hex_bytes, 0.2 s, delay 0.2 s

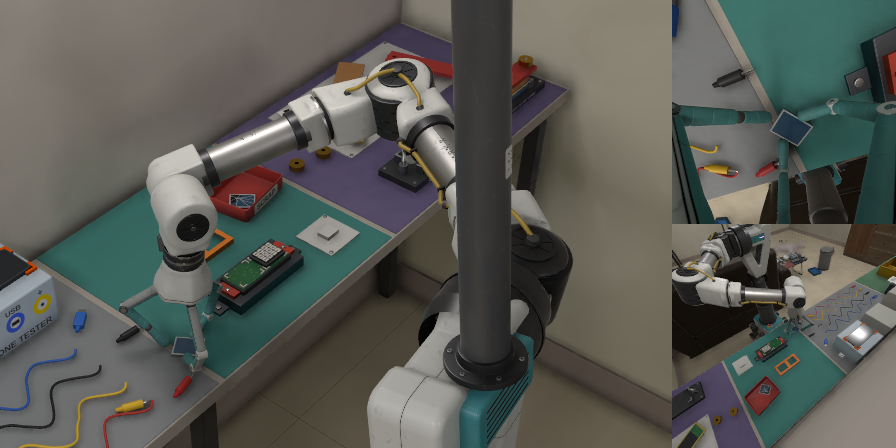R -211 1266 1212, -8 100 0, 99 8 -7, 40, tips 0 -24 167, 24 13 168, -24 13 168. Camera 1248, 1 63 77, 100 -2 0

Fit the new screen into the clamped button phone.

7FE8037EE800800800DEC800800800800800800800800800
